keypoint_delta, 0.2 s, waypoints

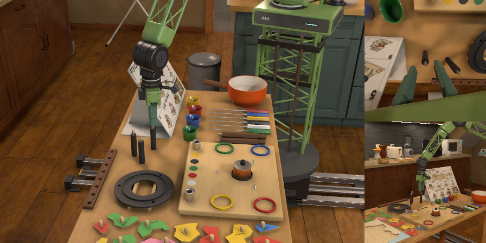R -100 772 1388, 0 100 0, 17 0 -99, 40. Base. Camera 885, 0 49 87, 100 0 0

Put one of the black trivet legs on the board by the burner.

R501518501499499501497499500 B500500500
